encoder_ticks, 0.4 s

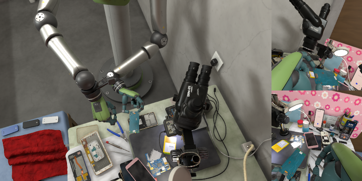R joints 78 0 -84 49 73 -45 45, 696 144 200, -14 40 -90, 97 24 -5, 0, tips 18 36 107, 19 55 108, 6 45 63, -10 43 56, -22 42 50. L joints 30 12 -50 75 -59 -92 152, 652 215 140, 91 27 -32, 14 -91 -39, 28, tips 16 -19 107, 17 -78 109, 6 -45 63, -10 -43 55, -22 -42 51. Camera 971 298 1095, -42 -9 -90, -16 99 -2
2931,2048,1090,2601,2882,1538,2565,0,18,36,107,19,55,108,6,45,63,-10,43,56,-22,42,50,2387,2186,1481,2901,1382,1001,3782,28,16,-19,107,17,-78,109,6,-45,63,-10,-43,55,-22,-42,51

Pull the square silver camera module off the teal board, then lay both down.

2912,2101,1075,2631,2839,1567,2529,0,19,42,103,20,49,105,6,45,63,-10,43,56,-21,42,50,2416,2141,1576,2829,1471,996,3797,13,16,-25,105,18,-69,106,6,-44,64,-11,-43,56,-22,-42,51
